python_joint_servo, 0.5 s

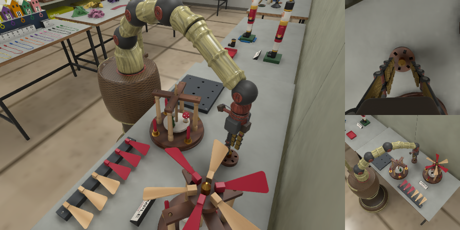R joints 20 47 20 55 0 58 -1, 750 -262 60, 1 0 -100, -33 -94 0, 42. Torso joints 195. Base. Camera 814 -846 726, -38 65 -66, 87 48 -3
arm.servo_j([0.352, 0.817, 0.347, 0.961, 0.006, 1.006, -0.016])
arm.gripper.move(0.042)
torso.move(0.195)
base.move(0.000, 0.000, 0.000)

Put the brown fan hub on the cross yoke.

arm.servo_j([0.347, 0.860, 0.368, 0.953, -0.003, 0.952, -0.006])
